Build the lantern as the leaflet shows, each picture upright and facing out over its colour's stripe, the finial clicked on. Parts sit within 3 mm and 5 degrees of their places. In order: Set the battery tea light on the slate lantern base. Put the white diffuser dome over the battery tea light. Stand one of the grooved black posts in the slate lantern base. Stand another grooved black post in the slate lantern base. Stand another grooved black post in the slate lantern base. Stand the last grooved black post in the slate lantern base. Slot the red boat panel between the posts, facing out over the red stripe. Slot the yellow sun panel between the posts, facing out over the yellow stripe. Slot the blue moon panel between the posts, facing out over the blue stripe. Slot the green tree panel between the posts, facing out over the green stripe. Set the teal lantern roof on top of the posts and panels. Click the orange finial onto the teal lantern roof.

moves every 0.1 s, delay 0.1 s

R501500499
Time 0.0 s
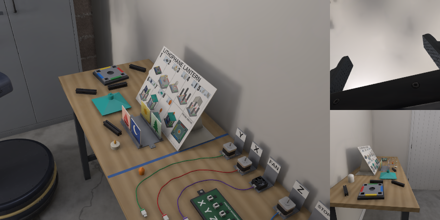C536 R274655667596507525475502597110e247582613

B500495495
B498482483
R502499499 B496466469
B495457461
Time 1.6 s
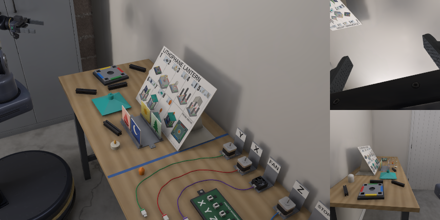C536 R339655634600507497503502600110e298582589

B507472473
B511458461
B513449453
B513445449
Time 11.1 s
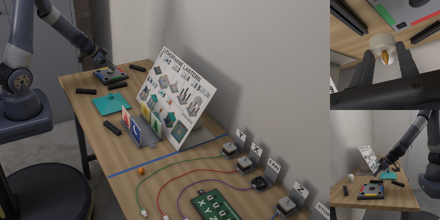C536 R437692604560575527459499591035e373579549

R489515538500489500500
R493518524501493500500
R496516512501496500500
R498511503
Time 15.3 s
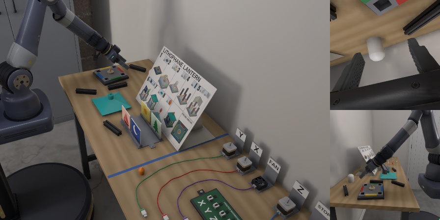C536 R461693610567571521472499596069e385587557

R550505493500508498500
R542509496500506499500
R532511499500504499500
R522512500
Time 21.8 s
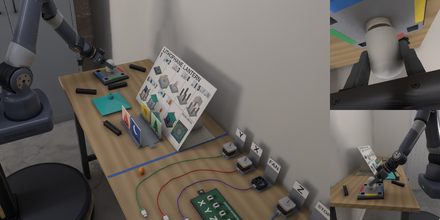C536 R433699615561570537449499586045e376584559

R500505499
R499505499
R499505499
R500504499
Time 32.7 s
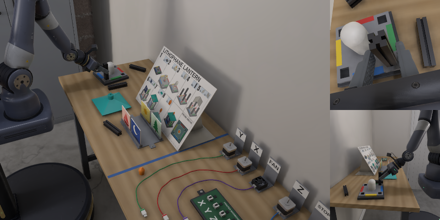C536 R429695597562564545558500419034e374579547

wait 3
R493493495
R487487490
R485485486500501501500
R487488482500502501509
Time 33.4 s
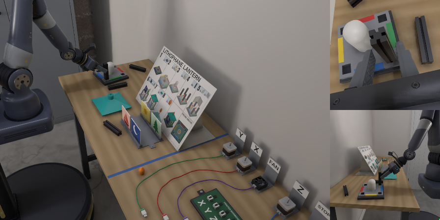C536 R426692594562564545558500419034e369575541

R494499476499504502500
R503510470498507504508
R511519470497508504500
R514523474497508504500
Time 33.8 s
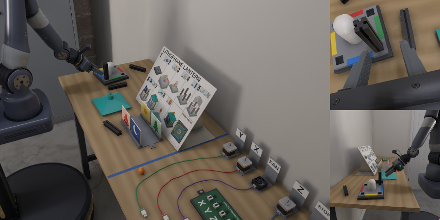C536 R425693583563568538551501414046e370575539

R515522486498505503500
R514518496499502501500
R508511499
R502503499500501500500
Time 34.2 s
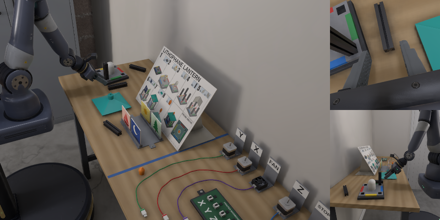C536 R431702579562571532546500411046e379579544

hold
R500499500
R501500500
R505505502
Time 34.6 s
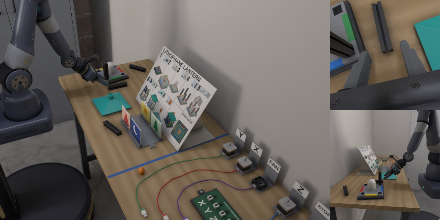C536 R431702579563571532545500411046e379579544

R511511504
R514515506
R514515506500500500484
R512513505
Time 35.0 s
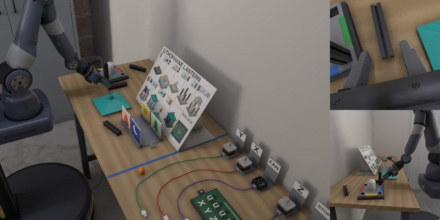C536 R436707581563571532545500411046e386584550

R510510504
R506507503
R503504501
hold
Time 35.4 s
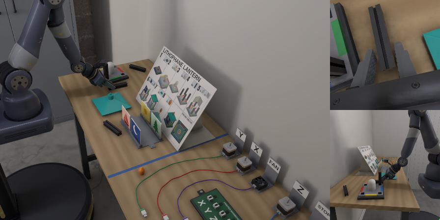C536 R440711583563571532545500411030e390587553

hold
R500500500500500500479
hold
R500499499
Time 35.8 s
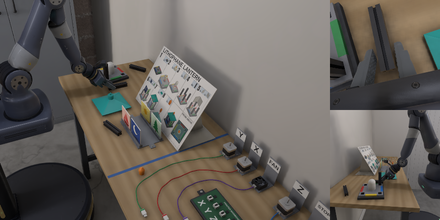C536 R440711583563571532545500411023e390587553

hold
hold
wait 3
R499500499
hold
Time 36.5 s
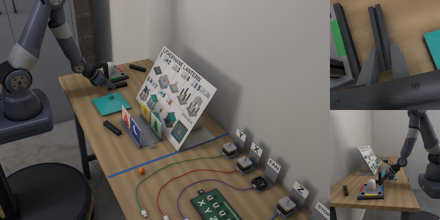C536 R440711583563571532545500411019e390587553

hold
hold
R499488499500499500500
R499476500499498499500
R497464502497493496500
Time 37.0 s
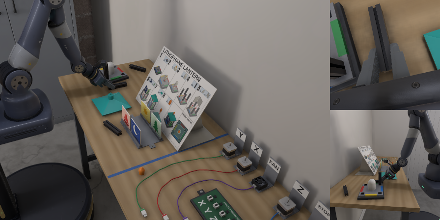C536 R440708583562571532546500411019e386584549

R495458504496487492500
R494455506494482490500
R493457508492480488500
R492463509490479487500
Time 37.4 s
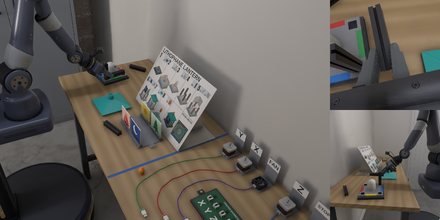C536 R437690586563566541563487424019e372575536

R491470509490479487500
R492478509489480488500
R492485509488481488500
R491491509488481488500
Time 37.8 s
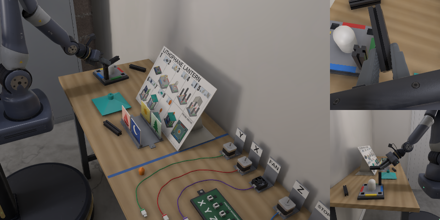C536 R434679590561561550578462450019e363572529

R491495509488481488500
R491498510488481489500
R491499510487481489500
R491500509487481489500
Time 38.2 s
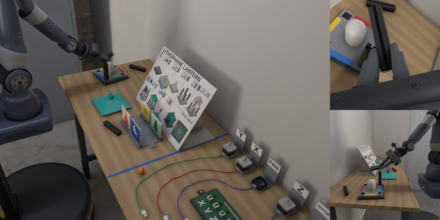C536 R429677594557560557579441483019e362572528

R492500509487482489500
R492499510485482490500
R492499510484482490500
R493498509484483491500
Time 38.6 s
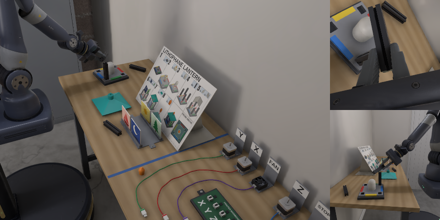C536 R425677598551563559568429518019e361571528

R493498509483483491500
R493497509483483491500
R493497509484485491500
R494498509484485490500
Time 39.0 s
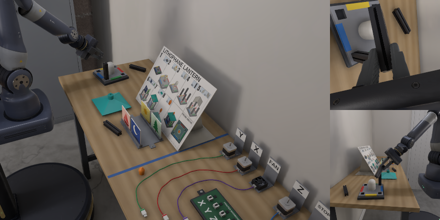C536 R422676602546570554547429551019e359571528

R494498509484485490500
R495499509484486490500
R495500508484485489500
R495500509486485489500
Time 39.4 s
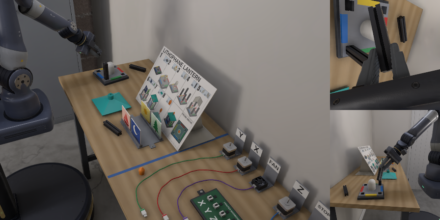C536 R420676606547575547521438576019e359572530

R495501508486485489500
R496501508486484488500
R496502509487484488500
R496503509487484489500
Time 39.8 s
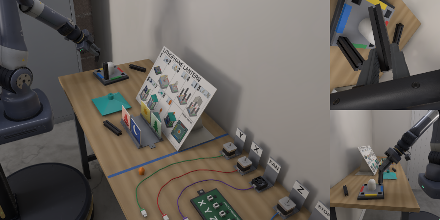C536 R417676610550575543491455589019e360572534

R496503508487484489500
R497504508487484488500
R497505508487484488500
R496508508488484488500
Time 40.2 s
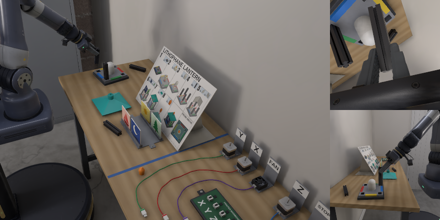C536 R416678614553574541462477590019e360573539

R497510507489486489500
R497513505492489492500
R498515504494492494500
R499514502497496497500
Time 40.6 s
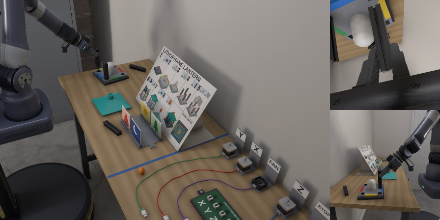C536 R414684617556571542443497582019e362575546

R500510500
R500505499
hold
hold
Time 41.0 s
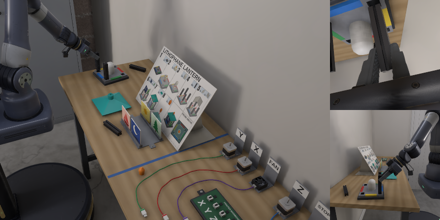C536 R414687617557571542441499581019e363577548

hold
R500501499
R500503499
R500505498
R500505498
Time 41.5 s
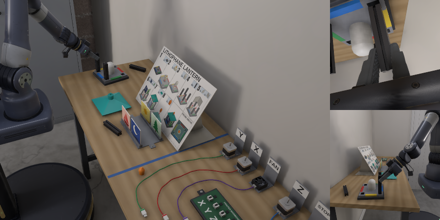C536 R414688617556571542441499581019e363577549

R500505499
R500505499
R500505499
R500505499
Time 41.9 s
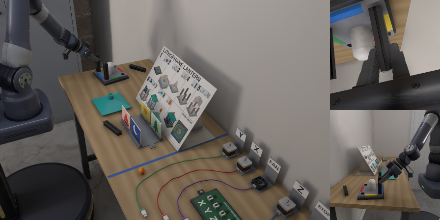C536 R414691617557571542441499581019e364578551

R500504499
R500502499
hold
hold
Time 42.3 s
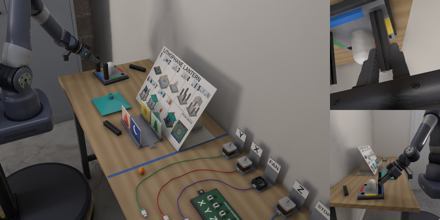C536 R414692617557571542441499581019e365578552

R500500499500500500515
hold
hold
hold
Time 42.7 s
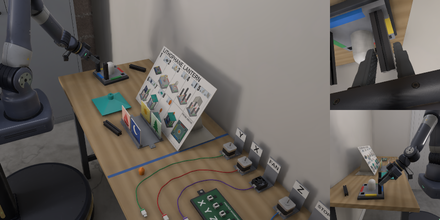C536 R414692617557571542441499581034e365578553

hold
hold
R494493495
R488485491
R486479490500501500500
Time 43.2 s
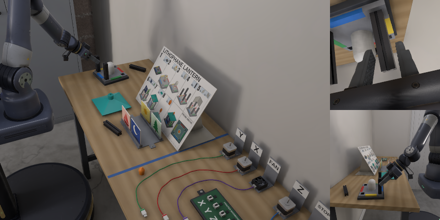C536 R412691616557571542441499581034e362577549

R488478491500503499500
R496481498501507499500
R507484506501511498504
R519489517500516498500
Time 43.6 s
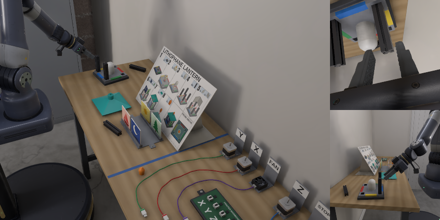C536 R409682614561570538448499585034e358574543

R529494524500521498507
R534502528500524498500
R534507528500524498504
R533512528500524498500
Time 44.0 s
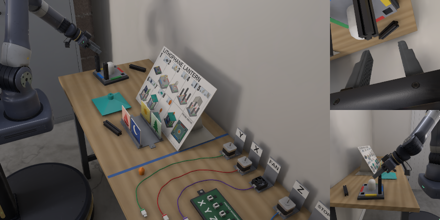C536 R421681626572568516477501597045e364583562

R532515527500524498500
R532518527500524498500
R531519525501523498500
R530519521501521498500
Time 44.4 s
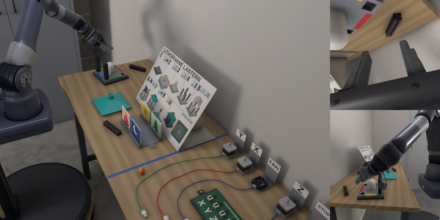C536 R435688639574566488514502599045e372602583

R529519518501519499500
R528520511501515499500
R526521504501511499500
R522517498501507499500
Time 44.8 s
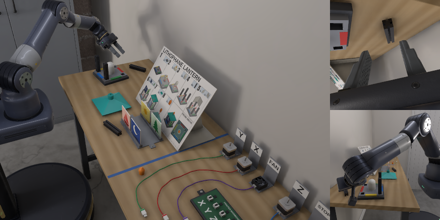C536 R448698646569565469540501592045e381624595

R517513495
R509507496
hold
hold
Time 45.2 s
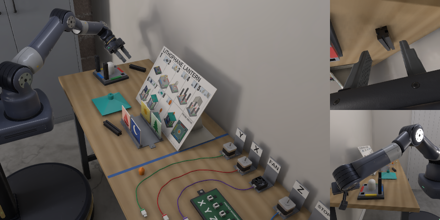C536 R454703645568565466544500590045e384628595

hold
hold
R505504495
R511510492500500499500
R515513490
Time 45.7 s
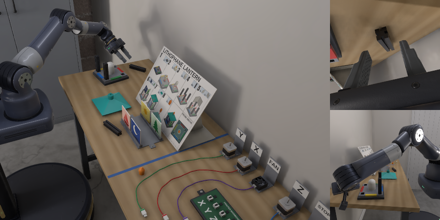C536 R455705644568565466544500590045e385629595

R514513491500500500484
R512511492
R510508494
R507505495
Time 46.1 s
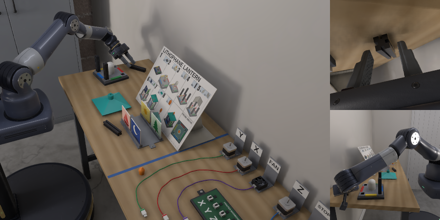C536 R461710642568565466544500590031e389632595

R503503496
hold
R500499499
R500499499500500500479
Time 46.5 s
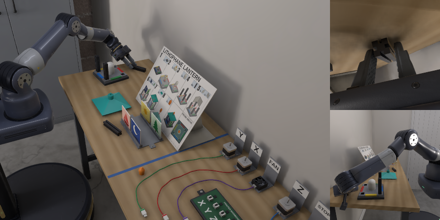C536 R463712641568565466544500590029e389633595

hold
hold
hold
hold
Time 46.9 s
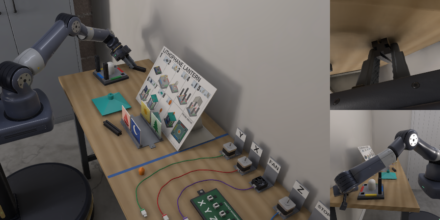C536 R463712641568565466544500590019e389633595

hold
R499488499501500500500
R499477499502501500500
R496471497508505499500
R493473496513509497500
